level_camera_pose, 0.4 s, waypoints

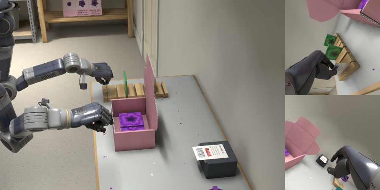R -118 788 1091, 57 79 24, 73 -62 30, 9, tips 15 29 124, 15 63 125, 6 44 75, -10 40 66, -22 39 60. L -171 965 1674, 7 84 54, -98 17 -14, 0, tips 15 -38 125, 17 -51 125, 6 -44 74, -10 -40 66, -22 -39 59. Base. Camera 1041, 0 53 85, 100 0 0
R471697523557579524573438530009t500500500i500500500m500500500r500500500l500500500 L457741669507584554402517486000t500500500i500500500m500500500r500500500l500500500 B500500500

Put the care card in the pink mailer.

Rt500499500i500501500 L460724661510580559400509504000t502486495i502510496m500500495r500500495l501499497
